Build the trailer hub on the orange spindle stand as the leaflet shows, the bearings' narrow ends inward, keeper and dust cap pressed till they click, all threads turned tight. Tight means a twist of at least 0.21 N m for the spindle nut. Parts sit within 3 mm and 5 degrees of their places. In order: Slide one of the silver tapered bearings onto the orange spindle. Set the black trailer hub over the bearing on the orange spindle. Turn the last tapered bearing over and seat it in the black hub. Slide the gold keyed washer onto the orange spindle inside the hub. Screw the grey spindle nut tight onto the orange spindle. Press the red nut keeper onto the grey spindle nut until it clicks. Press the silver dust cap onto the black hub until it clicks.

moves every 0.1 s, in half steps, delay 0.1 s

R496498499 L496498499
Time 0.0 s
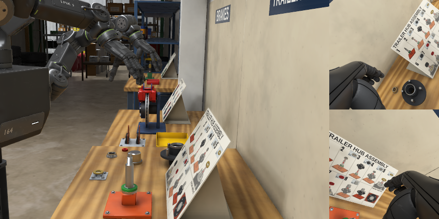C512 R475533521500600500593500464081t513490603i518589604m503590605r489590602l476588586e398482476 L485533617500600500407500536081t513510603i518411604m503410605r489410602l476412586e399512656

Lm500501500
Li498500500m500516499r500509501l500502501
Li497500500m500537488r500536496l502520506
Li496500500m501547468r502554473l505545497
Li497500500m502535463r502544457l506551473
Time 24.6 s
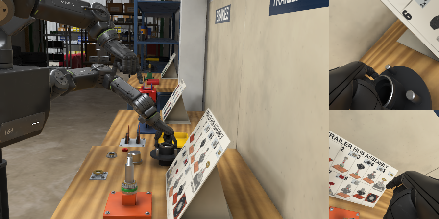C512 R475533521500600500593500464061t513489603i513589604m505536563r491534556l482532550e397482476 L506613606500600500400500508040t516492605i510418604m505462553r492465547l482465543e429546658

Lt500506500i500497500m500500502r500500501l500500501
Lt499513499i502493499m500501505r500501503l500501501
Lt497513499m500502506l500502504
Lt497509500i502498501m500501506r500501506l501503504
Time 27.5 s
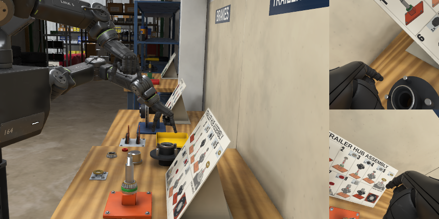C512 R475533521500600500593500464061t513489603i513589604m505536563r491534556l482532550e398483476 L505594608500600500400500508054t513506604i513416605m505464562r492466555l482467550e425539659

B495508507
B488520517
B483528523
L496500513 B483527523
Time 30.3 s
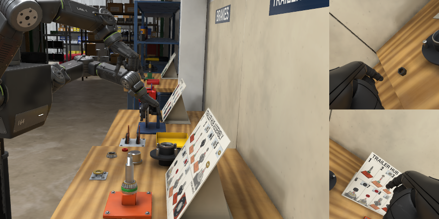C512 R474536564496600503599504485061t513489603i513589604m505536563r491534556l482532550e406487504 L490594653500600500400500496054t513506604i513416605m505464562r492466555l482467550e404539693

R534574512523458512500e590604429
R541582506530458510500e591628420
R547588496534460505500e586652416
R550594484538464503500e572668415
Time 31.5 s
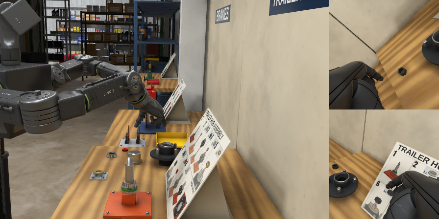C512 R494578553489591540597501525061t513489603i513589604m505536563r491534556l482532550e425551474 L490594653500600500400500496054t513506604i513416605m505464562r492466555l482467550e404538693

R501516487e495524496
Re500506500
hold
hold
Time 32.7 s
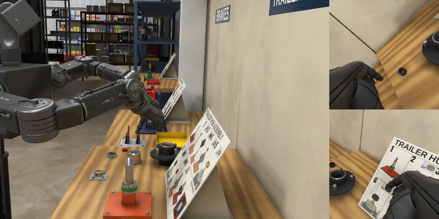C512 R494580551490591540597500524061t513489603i513589604m505536563r491534556l482532550e425553473 L490594653500600500400500496054t513506604i513416605m505464562r492466555l482467550e404540693

L499498497t500499501i500499500
R497504503503504499500t500506501i500495501 L502502494496502500500t500493500i500505500
R497512512506508500500t500511501i500489501 L506506490491504501500t500489500i500511500
R500528526511514500500t500512501i500487501 L516514483484508502500t500490500
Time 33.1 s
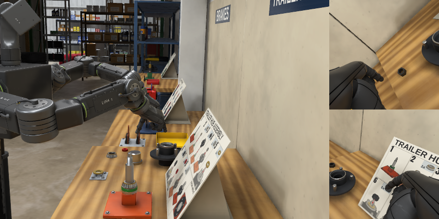C512 R494580552490590542597500523052t513495604i513583605m505536563r491534556l482532550e425554473 L490595652500600499400500497045t513500605i512421607m505464562r492466555l482467550e404540693

R503544540513522499500t500506501i500495501r500500499 L525520476477512504500t500497500
R504558554519530497500t501519500i501482500m500500498r500500498l501501498 L533528468469518507500t500494500i500499500
R504570564521536496500t500504500i500497500m500500499r500500499l501500500 L539534462462520508500t501483499i501512500m500500498r500500499l500500498
R504574571525538497500 L543538459458522507500t500498500i500504500m500500501r500500501l501500500
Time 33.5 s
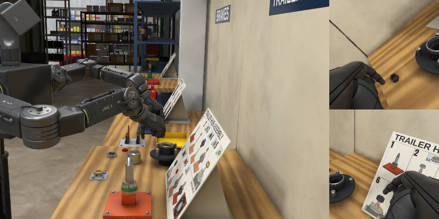C512 R495589560498587550600498508029t513511605i513567606m505537562r491534555l482533549e426560476 L495599647495599484400496505032t513490605i513428606m505464561r492466555l482467550e408546692

R502576574526540495500m500500501r500500501 L545538458456522506500t500491499i501513498m500500499r500500499l500500499
R502576574526540495500 L545540458456522506500t499509500i499493500m500500501r500500501l500500501
R502576574526540495500 L545538458458522507500m500500501
R504578575525540497500 L545540458458522507500
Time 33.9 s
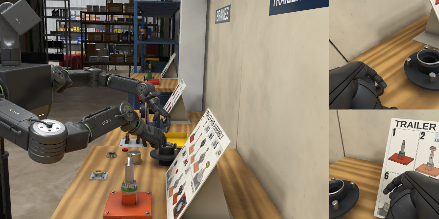C512 R496601572511579560599497487037t513505605i513573606m505536562r491534556l482532550e427573485 L503605640487592462402494519032t513491605i512429606m505464562r492466555l482467550e416555689

R502578574525540497500e492588583 L546540456458522507500
R502572568523538496500 L546540456456520506500
R501564561521534496500 L546540456456520506500
R500550548517528496500 L541538458461520506500
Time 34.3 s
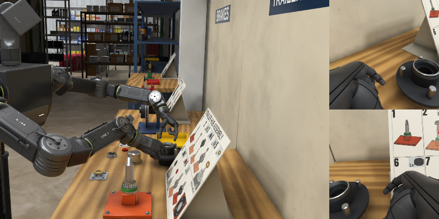C512 R498612583525571566594499466037t513505605i513573605m505537562r491534556l482532550e425586497 L510612633478580444405496532037t512494605i512427606m505464563r492466556l482467550e426568681

R499536534512520498500 L536534461465518505500
L528526468472514504500
L519518475480510502500
R497502501 L509510484
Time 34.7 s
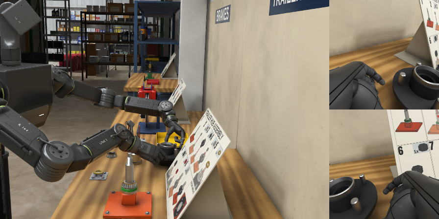C512 R498617588531567567591500459037t513505605i513573605m505537562r491534556l482532550e424591503 L515616628470568433409500540037t512494605i512427606m505464563r492466556l482467550e434577671

hold
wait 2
R498498499
hold
hold
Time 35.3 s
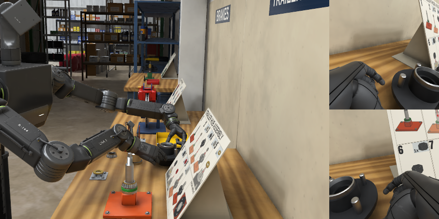C512 R498617588531567567591500458037t513505605i513573605m505537562r491534556l482532550e424592503 L516617627469567432409500541037t512494605i512427606m505464563r492466556l482467550e435578670

hold
R500504504 L497502492
R503510510501502498500 L493508486
R508518516 L490516477500502500500
R511522522 L486522471
R511526526e505500535 L485526468
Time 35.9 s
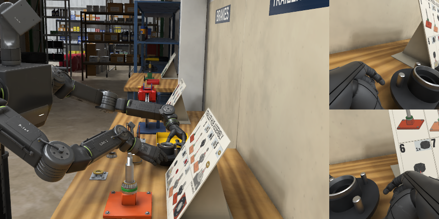C512 R499619590532567567591500458037t513505605i513573605m505537562r491534556l482532550e423593507 L515619625469567432409500542037t512494605i512427606m505464563r492466556l482467550e435579669

R510526528e510490534 L483528467
R510522523500500500500t500501500i500499500e512486529 L485524472
R508516518t500506500i500494500m500500499r500500499l500500499e512484524 L486520477
R503510510t501512500i501488500m500500497r500500497l500500498e508490516
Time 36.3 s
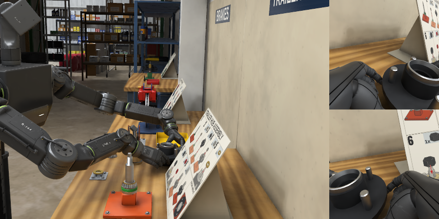C512 R501623594532567567591500458037t512506605i513573605m505537562r491534556l482532550e425591511 L513623620469567433409500542037t512494605i512427606m505464563r492466556l482467550e434582669

R500504506t501513499i501487499l501500498e504494510 L493504491
Rt501506500i501494500m500500497l501500498e504496506
Rt501499500i500501500m500500497r500500498l501500498 Lt501497500i501500500
Rt501496500i500504500r500500498l500500498 L496498498t501489500i501508500m500500498r500500499l500500499
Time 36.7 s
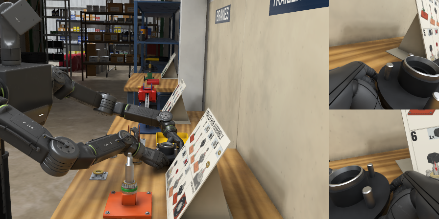C512 R502625595532567567591500458022t512515604i513564605m505537559r492534553l483533548e425591512 L513624618469567433409500542037t512495605i512426606m505464563r492466556l482467550e433582669

R497496501t501495500i500504500m500500498r500500498 Lt501481498i502516499m500500497r500500497l500500498
Rt501495500i500504500r500501499l500501499 Lt501482498i502518498l501500498
R498490499t501496500m500500501r500501500l500501500 L496492498t501494499i501509499m500500497l501500498
R496486498t501497500i500502500m500500502r500500501l500501501e509484499 L495484496t501504501i501500500m500500497r500500498l501500498
